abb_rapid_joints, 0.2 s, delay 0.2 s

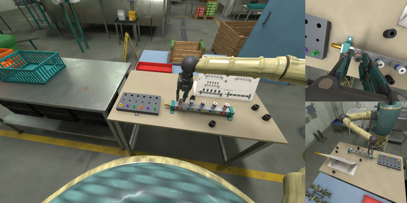R joints 104 40 73 114 97 78 -108, 664 -92 92, 0 1 -100, 0 -100 -1, 28. Torso joints 643. Base. Camera 128 10 620, 66 10 -74, 15 -99 0
MoveAbsJ [104.5,39.9,72.6,113.9,97.1,78.0,-108.2], vmax, fine, tool0;
g_MoveTo 28.0;
Set_torso [643.5];
Set_base [0.0,0.0,0.0];

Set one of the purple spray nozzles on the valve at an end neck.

MoveAbsJ [103.7,31.6,74.0,113.5,97.5,77.1,-100.4], vmax, fine, tool0;
g_MoveTo 28.2;
Set_base [0.1,0.0,0.0];
